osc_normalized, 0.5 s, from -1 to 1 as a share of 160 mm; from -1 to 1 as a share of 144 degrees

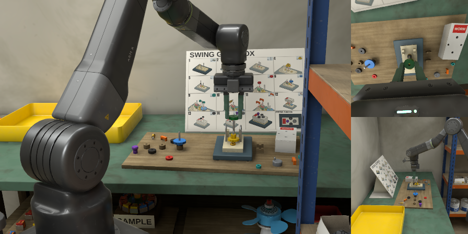R 648 6 120, 0 0 -100, 48 -88 0, 26. Base. Camera -322 -582 467, 73 61 -30, 63 -77 -4

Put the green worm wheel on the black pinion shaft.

[-0.002, -0.002, -0.054, 0.000, 0.000, 0.000, 0.99, 0.000, 0.000, 0.000]
